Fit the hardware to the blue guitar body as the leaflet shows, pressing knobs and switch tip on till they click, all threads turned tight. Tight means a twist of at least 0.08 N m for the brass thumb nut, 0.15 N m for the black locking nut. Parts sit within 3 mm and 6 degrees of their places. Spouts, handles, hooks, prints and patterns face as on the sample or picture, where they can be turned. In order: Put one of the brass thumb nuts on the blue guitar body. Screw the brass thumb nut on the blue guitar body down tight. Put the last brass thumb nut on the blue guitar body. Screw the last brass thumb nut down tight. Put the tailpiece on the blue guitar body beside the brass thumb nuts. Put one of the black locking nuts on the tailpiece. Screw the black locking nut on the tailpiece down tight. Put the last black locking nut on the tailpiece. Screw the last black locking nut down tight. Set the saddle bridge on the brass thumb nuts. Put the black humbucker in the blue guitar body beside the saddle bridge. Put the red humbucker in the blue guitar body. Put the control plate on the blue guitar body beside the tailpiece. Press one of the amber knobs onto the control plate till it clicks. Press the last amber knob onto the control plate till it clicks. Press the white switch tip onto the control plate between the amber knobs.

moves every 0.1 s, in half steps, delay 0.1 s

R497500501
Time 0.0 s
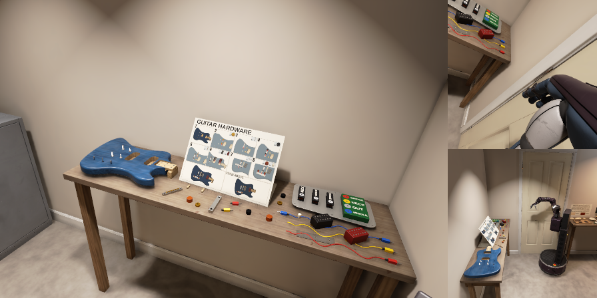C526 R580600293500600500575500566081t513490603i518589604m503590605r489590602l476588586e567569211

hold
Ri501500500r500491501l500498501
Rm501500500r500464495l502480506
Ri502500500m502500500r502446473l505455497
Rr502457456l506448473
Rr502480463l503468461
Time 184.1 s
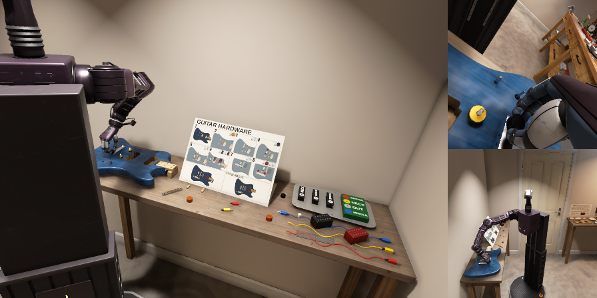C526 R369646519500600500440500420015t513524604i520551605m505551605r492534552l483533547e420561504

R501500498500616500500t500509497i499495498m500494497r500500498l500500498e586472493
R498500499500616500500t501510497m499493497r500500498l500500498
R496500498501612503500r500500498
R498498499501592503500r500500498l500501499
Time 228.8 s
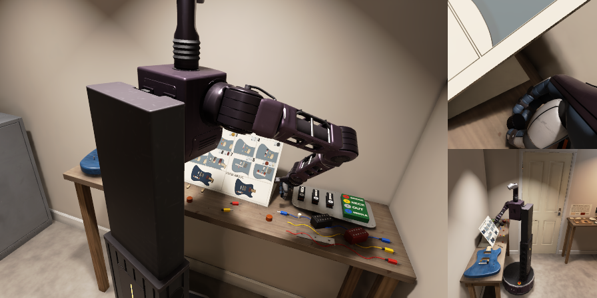C526 R571664472500600500500500600017t513524605i520554605m505553605r492533555l482533550e578571405

Rt500501500i500499500m500499500
Rt500505499i499499500m500498499r500500499l500500499
Rt501510497i499497499m500497498r500500498l500500498
Rr500500497l501500498
Rt501510497i499495498m500495498l501500498
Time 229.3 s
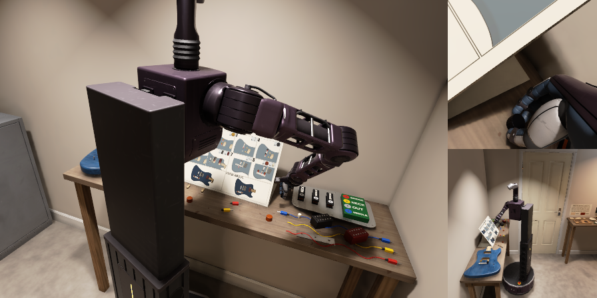C526 R571664472500600500500500600014t513526604i520554605m505552605r492533554l482533549e578571405

Rr500500498l501501498
Rt500508498r500500498
Rr500500498l500500498
hold
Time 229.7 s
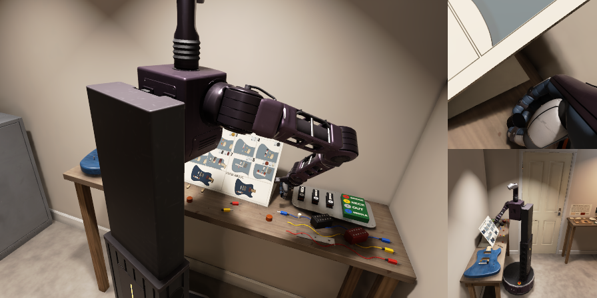C526 R571664472500600500500500600014t513526604i520553605m505552605r492534552l483534547e578571405

Ri500495499r500500498l500500498
R498490499
R498472499
R498452499r500501498l500501498
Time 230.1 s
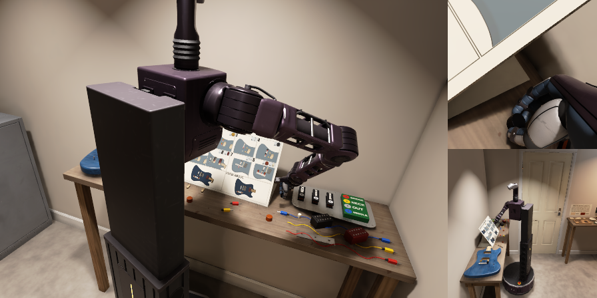C526 R571663472500600500500500600014t513526604i520553605m505552605r492533549l482534545e578569404

R496432500
R496416500
R498402499e515410495
R498394499r499501499e512400492
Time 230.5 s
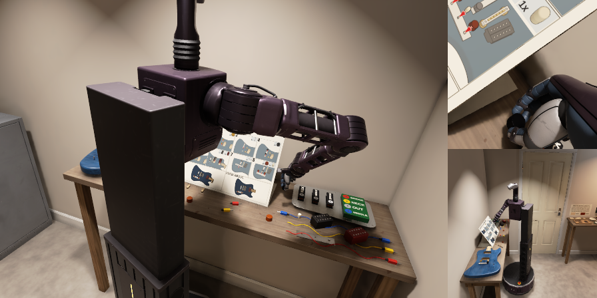C526 R571649472501600501500499600014t513526604i520553605m505552605r492534548l482535543e582556402

R498390499
R489404491499492502500e505424474
R477422477499480502500e502436470
R466452462500468500500e501454468
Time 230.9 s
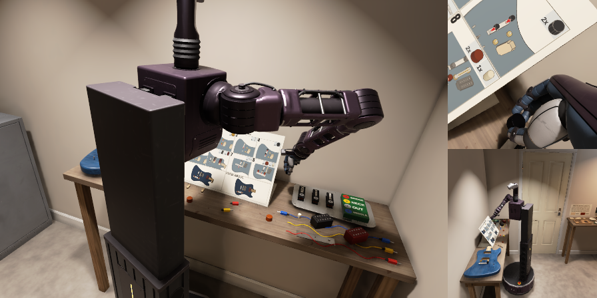C526 R570629471500600501497499600014t512526604i520553605m505552605r491535547l482535543e583540398

R460476455498462499500e499462482
R459494452498462499500e500478480
R460500455498462499500e500490478
R459502452500460500500e502502470
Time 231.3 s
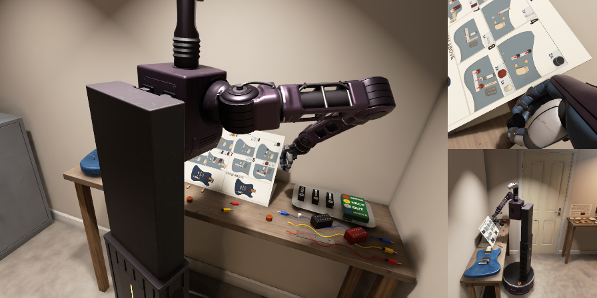C526 R563625462500600500473500596014t512526604i520553605m505552605r491535547l482535543e583536393

R459500452500460500500e502506464
R459500454500460500500e503518458
R457500453498460499500e502530453
R455500453500460500500e501534451
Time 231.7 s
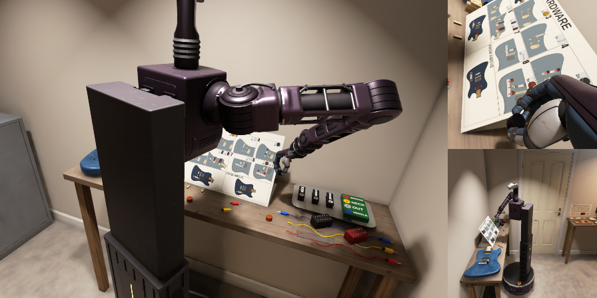C526 R557625455501600500452500588014t512526604i520553605m505552605r491535547l482535543e583537388

R457500453500460500500e500538450
R466502462500452500500e499544462
R483500480498434499500
R493498495498420499500
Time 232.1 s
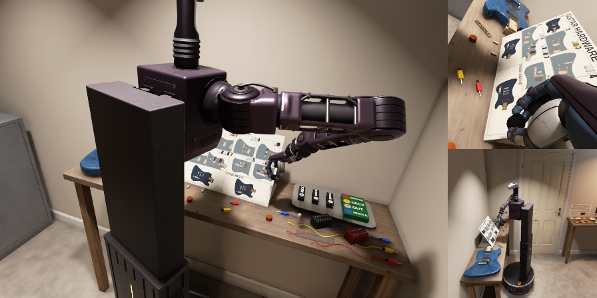C526 R548625445501600500426500567014t512526604i520553605m505552605r491535547l482535543e583546379

R497498503500414500500
R498500504500414500500
R497500501500414500500
R497500501500432500500t501509498m500496499r500501500
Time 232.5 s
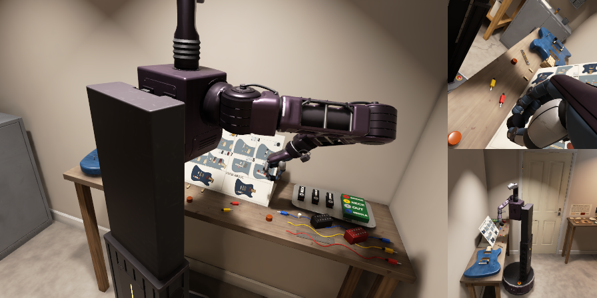C526 R548625445500600500401500516014t512526604i520553605m505552605r491535547l482535543e583549390

R497500501500462500500
hold
R498498499
hold
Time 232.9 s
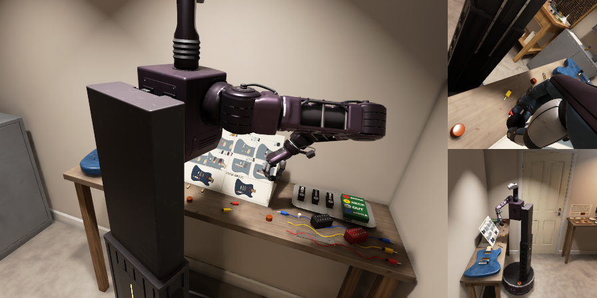C526 R548625445500600500400500492014t513526605i521553605m505552605r491536547l482535543e583550393

hold
B499505505
B498514514
B496525524
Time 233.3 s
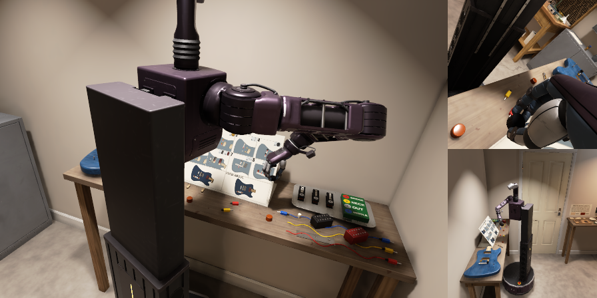C526 R548625445500600501400500492014t513526605i521553605m505552605r491536547l482535543e583550394

B494534534
B492544543
B490551551
B489558558
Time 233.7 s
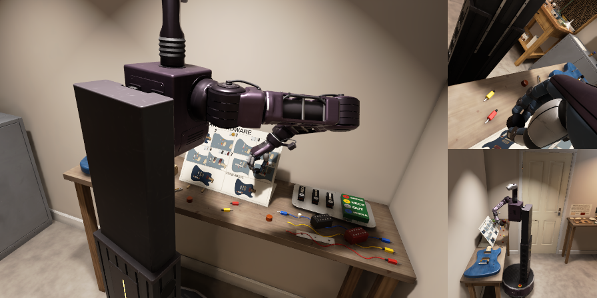C526 R532625460500600500401500483014t513526605i521553605m505552605r491536547l482535543e571550412

B487563564
B486567567
B485570570
B485571572
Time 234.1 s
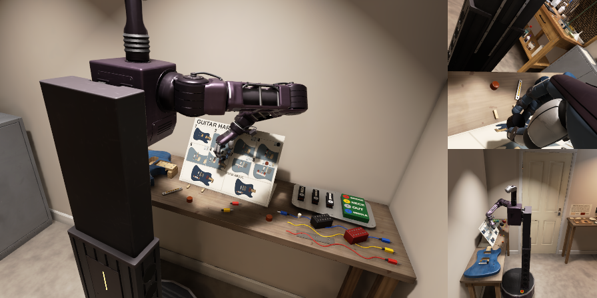C526 R492625485500600500407500464014t513526605i521553605m505552605r491536547l482535543e536550449

B485570571
B486568568
B486565565
B488559560
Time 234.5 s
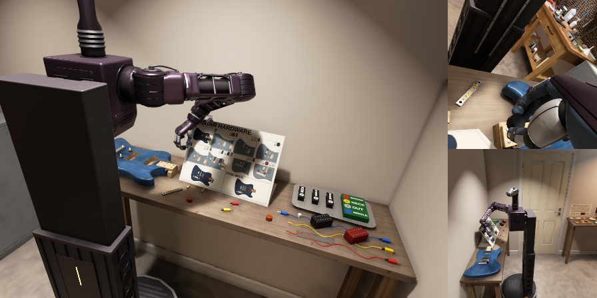C526 R448625501500600500416500446014t513526605i521553605m505552605r491536547l482535543e499550475

B489553554
B492545546
B493537537
B495528527
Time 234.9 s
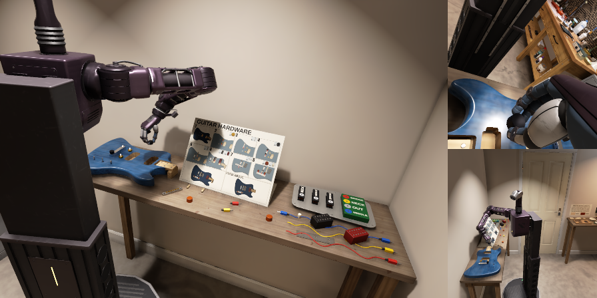C526 R417625507500600500424500435014t513526605i521553605m505552605r491536547l482535543e476550486

Rt502509497 B497517517
B499507507
hold
hold
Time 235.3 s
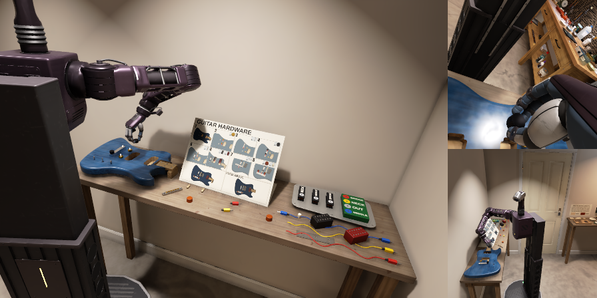C526 R403625508500600500428500431014t514526604i521553605m505552605r491536547l482535543e464550490

hold
hold
hold
R473498523
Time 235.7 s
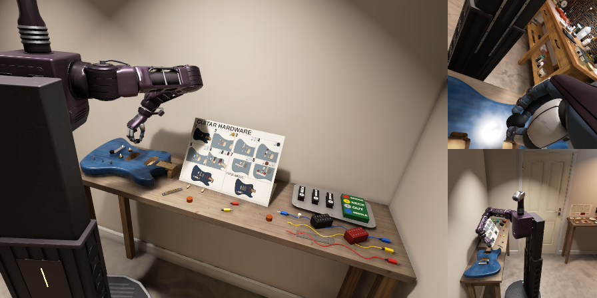C526 R405625508500600500428500431014t514526604i521553605m505552605r491536547l482535543e464550490

R448500550
R426500573
R416500580
R413500583501498498500e404512562
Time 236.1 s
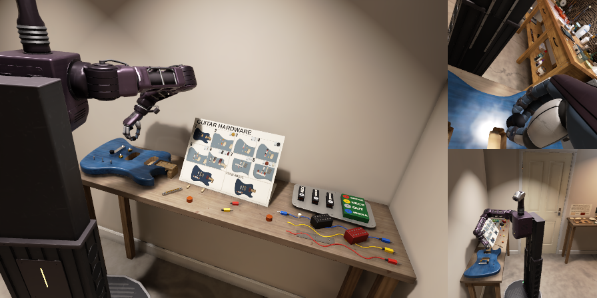C526 R395625518500600500428500431014t514526604i521553605m505552605r491536547l482535543e452552501

R414502581t500509498e399514555
R418514576e396524545
R429532565e402538530
R454556541502500501500e423548517
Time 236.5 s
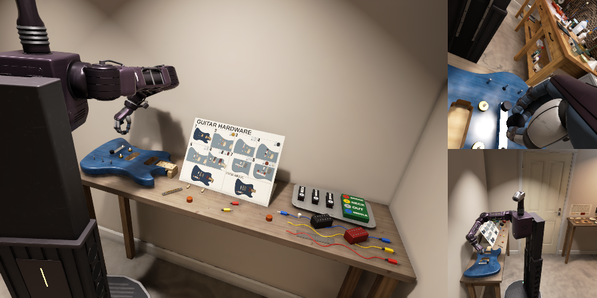C526 R380626533501600500429500430014t513526604i521553605m505552605r491536547l482535543e437555509

R482568516e452548506
R500552500
hold
hold
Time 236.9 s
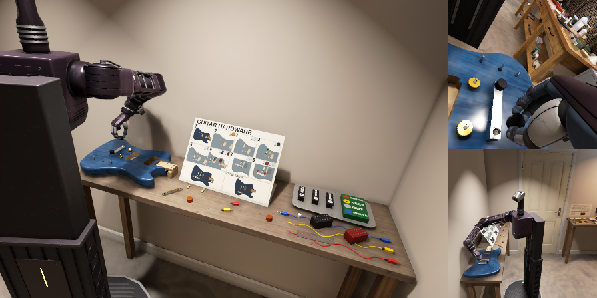C526 R375637538500600500429500430014t513526605i521553605m505552605r491536547l482535543e426564511

hold
hold
R498512499
R500524500
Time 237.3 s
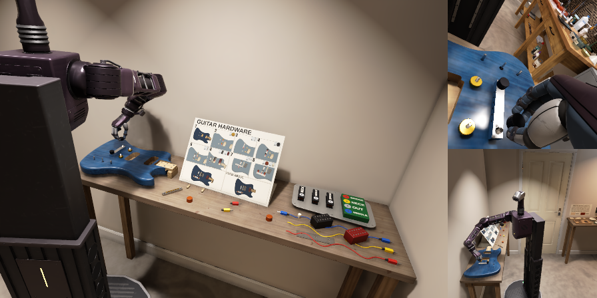C526 R375637538500600500429500430014t513526605i521553605m505552605r491536547l482535543e426564511

R500530500
R498524499
R496518498
R497512497
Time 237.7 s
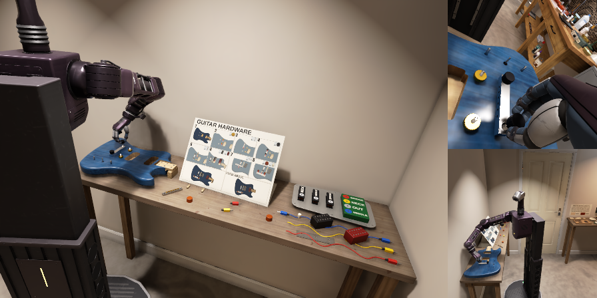C526 R375643539500600500429500430014t513526605i521553605m505552605r491536547l482535543e423568510

R498508499
R499508497t499509497m500495498
R499508497
R499508497
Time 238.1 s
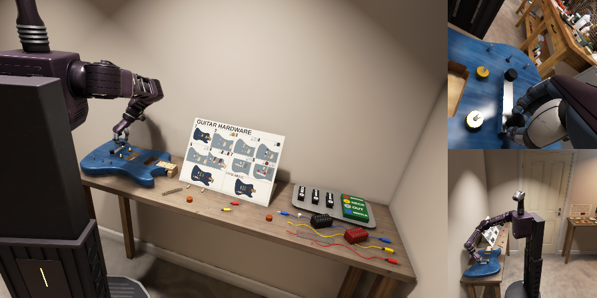C526 R375645539500600500429500430014t513526604i521553605m506552605r491536547l482535543e423569510

hold
hold
hold
Rt501511497i498494498m499494498
R496498498e504514495
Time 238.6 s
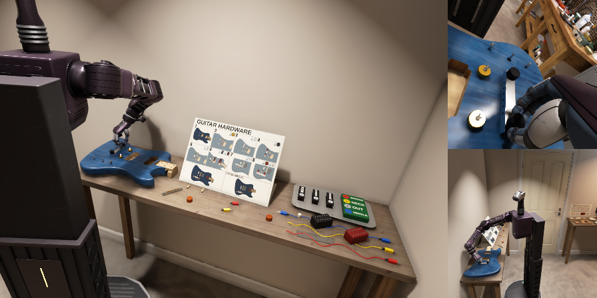C526 R375646539500600500429500430014t512526604i521553605m506552605r491536547l482535543e422570510

Re509526489
Rt501512497e507534488
Re505532487
R498498499501512498500
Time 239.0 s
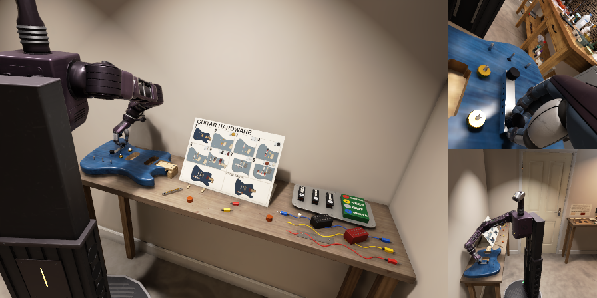C526 R375646539500600500429500430013t512526605i520553605m505551605r491536547l482535543e424575508

R498500499501552498500
R498500499500592500500
R501500498502612501500
R501498498502610501500
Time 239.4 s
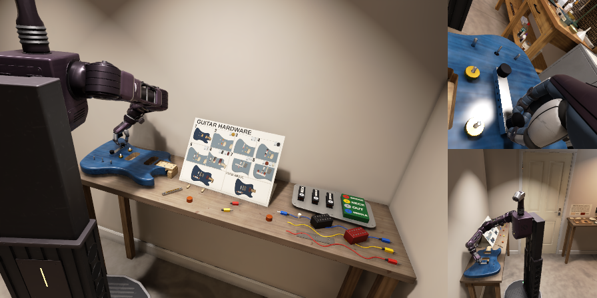C526 R375646539501600500411501455013t512526605i520553605m505550605r491536547l482535543e432577504

R499498497500598500500
R499500497499586502500e540466493
R498500495499576502500e527482492
R498500495499574502500
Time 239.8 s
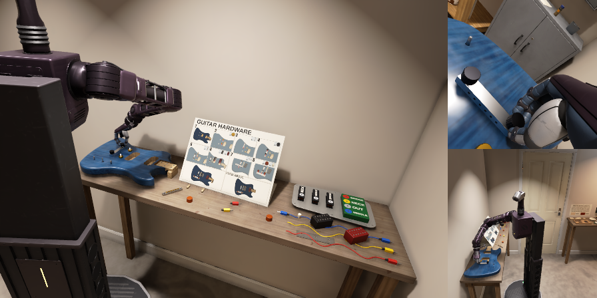C526 R376646539502600500402502521013t512527605i520553605m505551605r491536547l482535543e445573500

R495500496499576502500
R497500497500578500500
R497500497501592498500
R497498497503608499500
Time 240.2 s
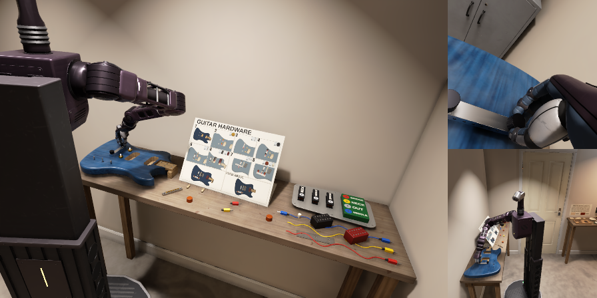C526 R376646538500600499428501570013t510527605i519553605m505551605r491536547l482535543e448581493

R496498498503618499500t504512496
R496498498502614501500e438564487
R494498498500588500500e445526512
R491498496500558500500e459456556
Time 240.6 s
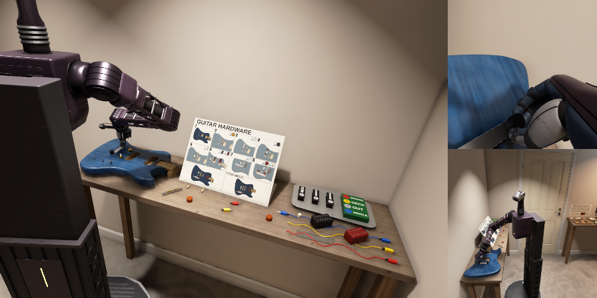C526 R376646538499600500494500600013t511526604i519552605m505551606r491536547l482535543e439593490

R493500497499540497500e463402588
R496500498499536497500t506511497m500493497e451386590
R498498499499538497500e442402571
R498498499499538497500e439420552
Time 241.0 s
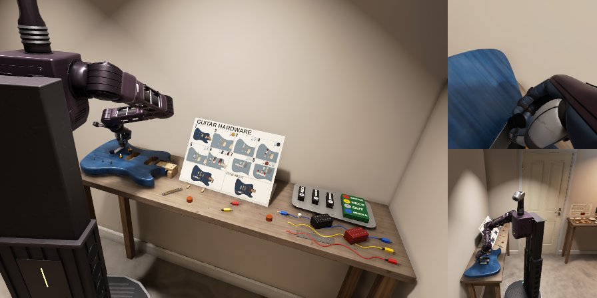C526 R375646538499600501522500597013t510527604i519553605m505552605r491536547l482535543e431575505

R496500498498550499500e417422547
R496500498498578499500e386416543
R496498498499604497500e368428531
R496498500500616496500e375452512
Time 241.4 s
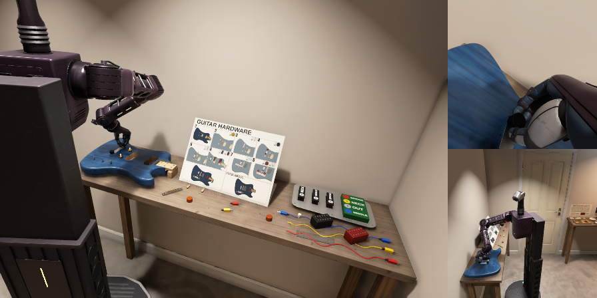C526 R376646538499600500559501581013t512527604i519553605m505551605r491536547l482535543e412560514

R496496500499600497500t502506498i500496499m500497499e408474502
R496496500498558499500t500501500i500499500m500499500
Rt500498500i500502500m500502500
Rt500496500i500504500m500504500
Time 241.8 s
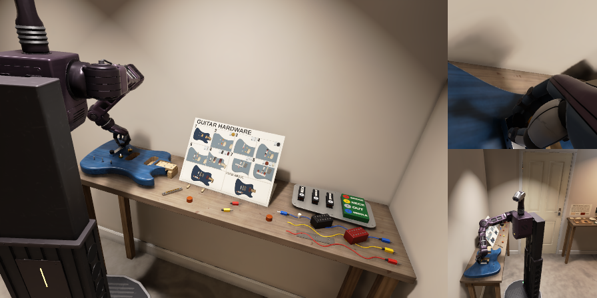C526 R375646538500600500592500538015t511526604i520553605m505552606r491536547l482535543e401557514

Rt501493500i500508500m500508500r500500501l500500501
Ri500506500m500508500r500500503l500499503
Rt501496500i500503500m500504500r500499503
Rr500498505l501499504
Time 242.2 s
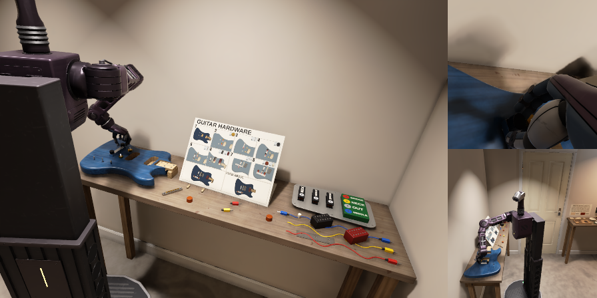C526 R375646538500600500593500538029t512519604i520560605m505560606r491536549l482534545e401557514

R499500497501480498500r500499503l500500503
R499500497501440498500m501500500r500500503e514474504
R501500498500404500500r500500502l500500501e543480505
R501498498497388501500l500500501e586500502
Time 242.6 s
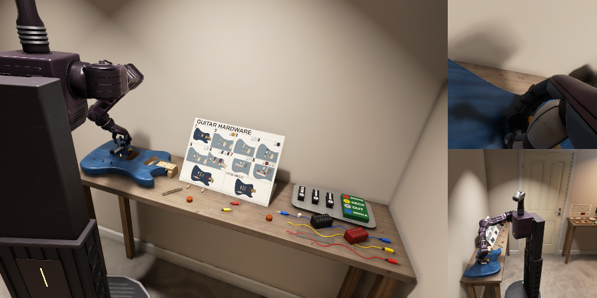C526 R375646538501600500585499553029t512518604i520560605m505560606r492534553l482534548e401556514

R499498497499384502500r500500502e611518495
R501498498500384500500e614516487
R499500497500384500500r500500501l501500501e613518479
R498500499500384500500e618524467
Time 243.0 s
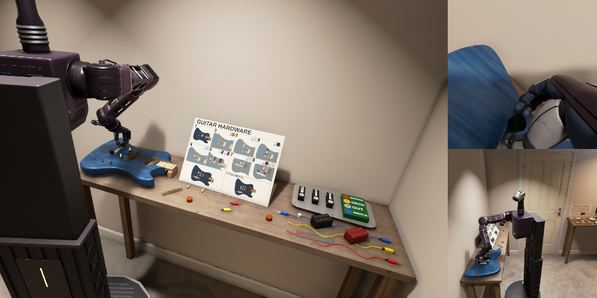C526 R375646538501600499516501599029t512518604i520560605m506560606r492534555l482534549e424557512

R498500499499384502500e610524462
R500498500501384503500l500499501e578504470
R498498499501382503500
R497498501501382503500
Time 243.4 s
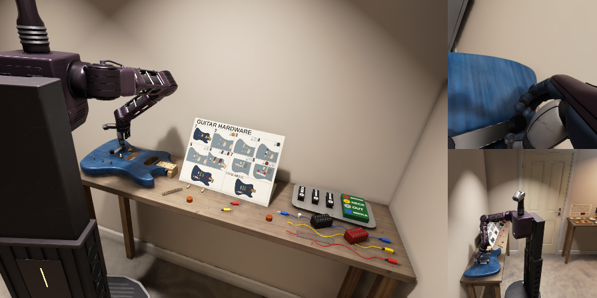C526 R375646538501600499450501586029t512518604i520560605m506560606r492534555l482533550e438560507

R497498503500388500500
R497496503500400500500
R497496501500412500500
R499498497497408501500
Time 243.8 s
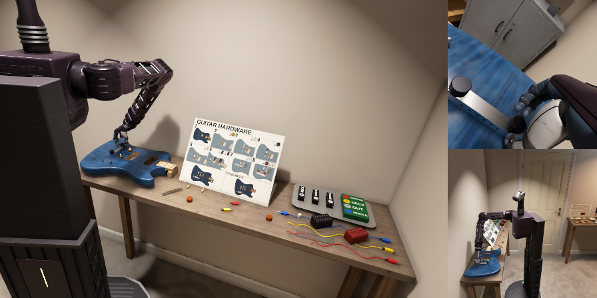C526 R375646538500600501402500521029t512518604i520560605m506560606r492534555l482533550e428549512

R502500496498396499500
R499498497500386500500e472570499
R496498498501386498500e472588495
R509502499500418496500
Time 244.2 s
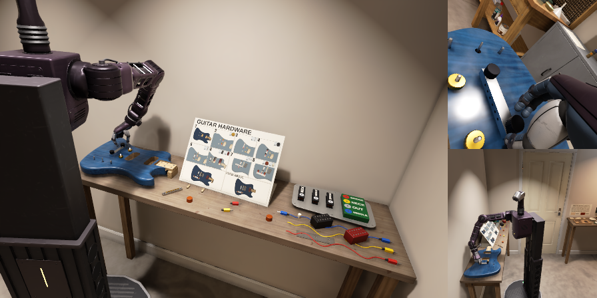C526 R374646538499600500412499453030t512518605i520560605m506560606r492534555l482533550e422560513

R505500498499458497500
hold
Rt500503500i500498500m500497500
R497500497t500505500i500496500m500494500
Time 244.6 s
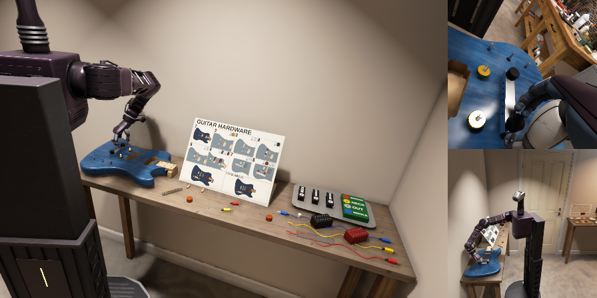C526 R375646538500600500428500430030t512518604i520560605m506560606r492534555l482533550e419563513

Rt500505500i500496500
Rt500505500i500496500m500494500
Rt500504500i500496500m500494500
Rt500504500i500496500m500494500
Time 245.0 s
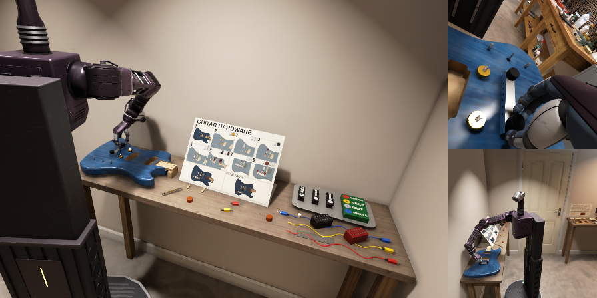C526 R375646538500600500428500431018t513524605i520556605m506553606r492534555l482533550e418563513

Rt500499500i500496500m500499499
Ri500495500
Rt500503499i500499500m500497499
Rt501509498i499498499m499494499r500500499l500500499
Rt501511497i499497498m499493498r500500497l501500498
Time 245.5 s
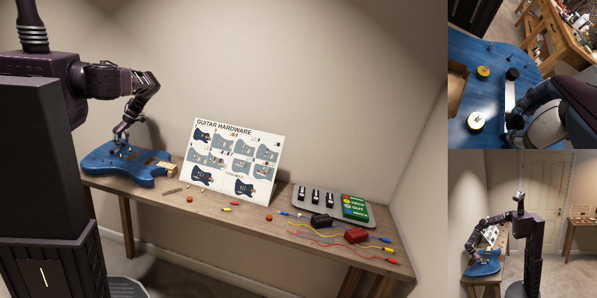C526 R375646538500600500428500431015t513524605i520552605m506551606r492534555l482533550e418563513

R499500497501530498500e538504492
R499500497501572498500i499496499l501500498
R499498497502604501500r500500498l501500498
R499498497502614501500t501510498r500500498
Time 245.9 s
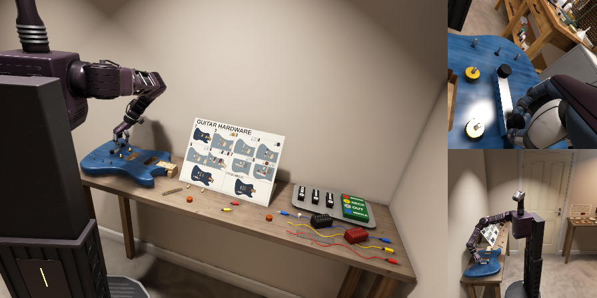C526 R375646538501600500411501455014t512525604i520552605m505550605r492534553l483533548e425563511

R496498498502616501500t502511497i499495498r500500498l500500498
R494498498499618502500t502512497i499494498m500494497r500500498l500500498
R496496498499600502500r500500498
R497496497500576500500t503514497i500496499r500500498l500500498
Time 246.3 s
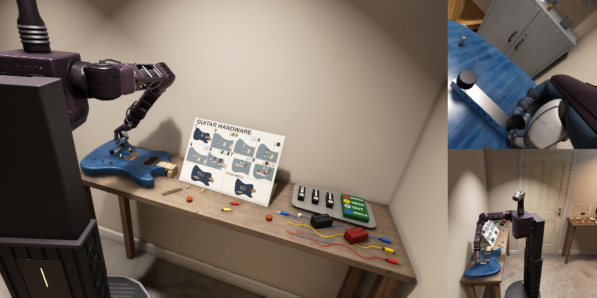C526 R375646539500600500405500530013t510524604i519551605m505549605r492534550l482533546e434553510

R499498497501558498500t504514496r500501498l500501498
R499498497501552498500t505514496e497498501
R497498497501558498500e503512499
R494498498502580501500e516534494
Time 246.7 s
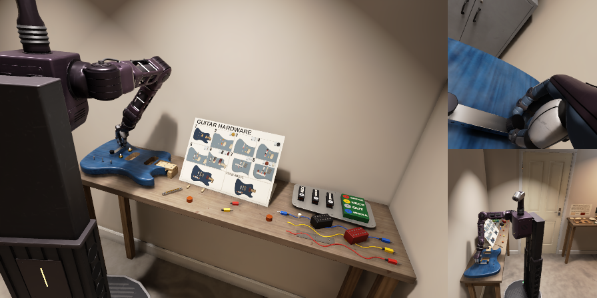C526 R375646539500600500428500570013t510525604i520551605m505549605r492535548l482534544e430548512

R494498498502602501500r500501499l500501499e521570487
R497498497501614498500e516590483
R497498497499614497500
R497500497498616499500e446552505
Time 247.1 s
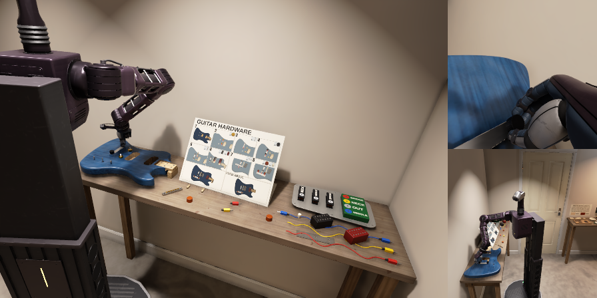C526 R376646539500600500492500600013t511525604i520551605m505549605r492535547l482535543e432563509

R494500498500614500500e414516518
R494498498501616498500e387478526
R494498498501618498500e368456524
R494498500501618498500t505513497m500493498r499501500l500501500e375456514
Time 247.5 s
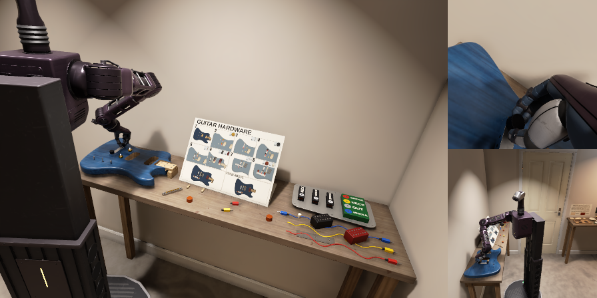C526 R376646538500600500564500577013t511525604i520552605m505550605r492535547l482535543e413561513

R494498500501604498500t504508498i499497499m500496498e399470503
R496498500500564500500t501502500i500499500m500499500r501500500l500499500
R496498500500526500500t500498500i500501500m500501500r501499500l500499500
Rt500496500i500503500m500503500
